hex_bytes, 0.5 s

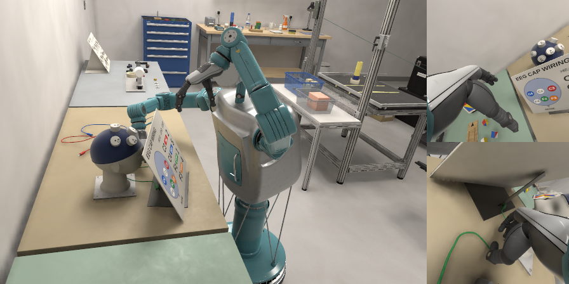R -252 752 1276, -9 100 -2, 44 2 -90, 16, tips 17 25 106, 17 69 107, 7 43 74. L -24 358 970, 0 100 0, 90 0 44, 96, tips 15 12 123, 21 -106 124, 4 -106 125. Base. Camera 793, 4 45 89, 100 -8 0

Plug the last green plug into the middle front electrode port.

71D7C0825841785BBED30800800800800800800800800800800800800800800800000800800800800800800800800800800800800
